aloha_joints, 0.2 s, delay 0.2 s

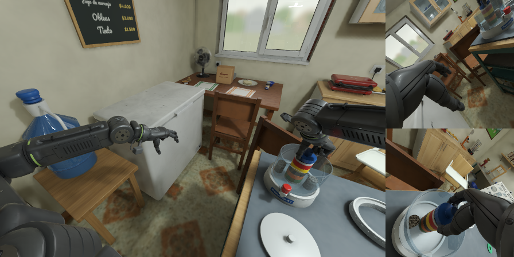R joints 117 13 -127 76 86 -78 106, 632 -124 193, 0 0 -100, 68 -73 0, 51, tips 13 7 104, 21 70 105, 6 71 106, -8 33 49, -18 34 44. L joints 107 99 -112 124 83 -33 2, 458 351 158, 28 -12 -95, -87 39 -30, 72, tips 12 3 104, 20 -81 105, 5 -82 105, -9 -34 55, -18 -33 50. Torso joints 691. Base. Head 30 35. Camera 131 46 558, 71 40 -58, 50 -87 0
[1.869, 1.735, -1.951, 2.163, 1.452, -0.569, 0.035, 0.89, 0.012, 0.003, 0.104, 0.020, -0.081, 0.105, 0.005, -0.082, 0.105, -0.009, -0.034, 0.055, -0.018, -0.033, 0.050, 2.038, 0.230, -2.209, 1.332, 1.510, -1.356, 1.854, 0.64, 0.013, 0.007, 0.104, 0.021, 0.070, 0.105, 0.006, 0.071, 0.106, -0.008, 0.033, 0.049, -0.018, 0.034, 0.044, 0.691, 0.000, 0.000, 0.000, 0.520, 0.618]

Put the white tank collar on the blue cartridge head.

[1.871, 1.733, -1.950, 2.160, 1.456, -0.572, 0.033, 0.89, 0.012, 0.003, 0.104, 0.020, -0.081, 0.105, 0.005, -0.082, 0.105, -0.009, -0.034, 0.055, -0.018, -0.033, 0.050, 2.041, 0.519, -2.141, 1.545, 1.434, -0.866, 1.042, 0.78, 0.013, 0.002, 0.104, 0.020, 0.077, 0.105, 0.005, 0.078, 0.105, -0.008, 0.034, 0.053, -0.018, 0.033, 0.047, 0.690, 0.000, 0.000, 0.000, 0.519, 0.619]
